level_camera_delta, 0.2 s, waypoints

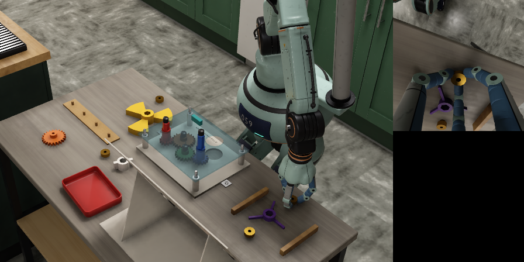R 277 1109 1101, 0 100 1, 50 1 -87, 21, tips 0 -18 146, 17 9 146, -16 10 146. Base. Camera 1115, 1 63 78, 100 -2 0

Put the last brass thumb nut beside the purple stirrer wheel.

R500500501500500500487t500500499i500500500m501500499 B500500500
